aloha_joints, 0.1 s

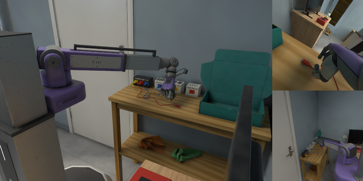R joints 37 82 192 -32 -104 142, 469 -467 37, 0 -21 -98, -100 -5 1, 7, tips 17 29 104, 18 66 105, 6 36 87, -9 32 78, -18 32 70. Torso joints 622. Base. Camera -532 -838 531, 79 49 -38, 53 -85 -1
[0.654, 1.433, 0.192, -0.565, -1.819, 2.477, 0.07, 0.017, 0.029, 0.104, 0.018, 0.066, 0.105, 0.006, 0.036, 0.087, -0.009, 0.032, 0.078, -0.018, 0.032, 0.070, 0.622, 0.000, 0.000, 0.000]

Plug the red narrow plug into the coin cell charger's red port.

[0.666, 1.424, 0.200, -0.558, -1.807, 2.490, 0.07, 0.017, 0.029, 0.104, 0.018, 0.066, 0.105, 0.006, 0.036, 0.087, -0.009, 0.032, 0.078, -0.018, 0.032, 0.071, 0.622, 0.000, 0.000, 0.000]
